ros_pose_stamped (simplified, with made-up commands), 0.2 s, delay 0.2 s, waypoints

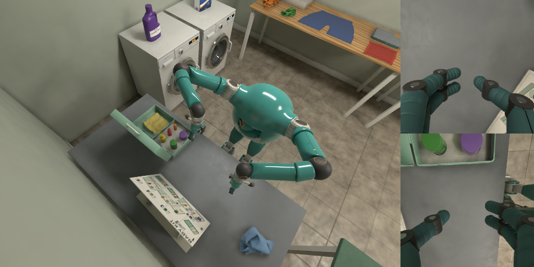R 433 -204 1019, 0 1 -100, -100 1 0, 50, tips 0 -34 145, 12 33 147, -12 33 147. L 520 125 954, 3 0 -100, 97 26 2, 18, tips 0 18 145, 12 -17 147, -12 -17 147. Base. Camera 875 124 1967, -42 -29 -86, -63 78 5
right_pose: {position: {x: 0.4333, y: -0.2045, z: 1.0190}, orientation: {x: -0.704, y: 0.710, z: 0.002, w: 0.002}}
right_gripper: {position: 0.0499}
right_thumb: {thumb_x: 0.0000, thumb_y: -0.0339, thumb_z: 0.1454}
right_index: {index_x: 0.0115, index_y: 0.0329, index_z: 0.1466}
right_middle: {middle_x: -0.0115, middle_y: 0.0331, middle_z: 0.1465}
left_pose: {position: {x: 0.5199, y: 0.1255, z: 0.9545}, orientation: {x: 0.608, y: 0.794, z: 0.006, w: 0.012}}
left_gripper: {position: 0.0178}
left_thumb: {thumb_x: 0.0000, thumb_y: 0.0179, thumb_z: 0.1452}
left_index: {index_x: 0.0115, index_y: -0.0171, index_z: 0.1469}
left_middle: {middle_x: -0.0115, middle_y: -0.0171, middle_z: 0.1467}
base: {forward: 0.0000, left: 0.0000, turn_left: 0.000}

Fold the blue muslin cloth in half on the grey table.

right_pose: {position: {x: 0.4338, y: -0.2049, z: 1.0185}, orientation: {x: -0.708, y: 0.706, z: 0.004, w: 0.002}}
right_gripper: {position: 0.0496}
right_thumb: {thumb_x: 0.0000, thumb_y: -0.0335, thumb_z: 0.1454}
right_index: {index_x: 0.0115, index_y: 0.0331, index_z: 0.1465}
right_middle: {middle_x: -0.0115, middle_y: 0.0332, middle_z: 0.1465}
left_pose: {position: {x: 0.5594, y: 0.2925, z: 0.9224}, orientation: {x: 0.646, y: 0.764, z: 0.004, w: 0.003}}
left_thumb: {thumb_x: 0.0000, thumb_y: 0.0182, thumb_z: 0.1453}
left_index: {index_x: 0.0115, index_y: -0.0174, index_z: 0.1469}
left_middle: {middle_x: -0.0115, middle_y: -0.0173, middle_z: 0.1468}
base: {forward: 0.0000, left: -0.0004, turn_left: 0.000}
